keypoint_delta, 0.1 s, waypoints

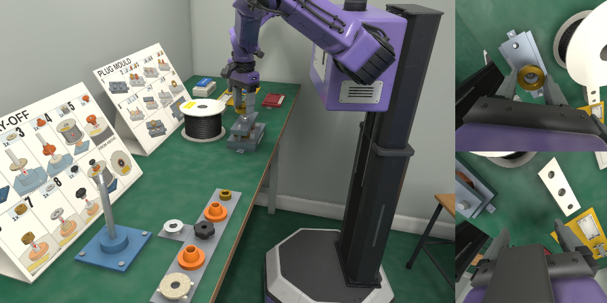R 47 448 1305, 0 100 0, -67 0 74, 94. L 51 431 1103, 0 100 0, -61 0 80, 53. Base. Camera 553, 0 48 88, 100 1 0

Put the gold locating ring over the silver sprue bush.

R499500499500499501500499501 L507512503505500493495501511 B500500499
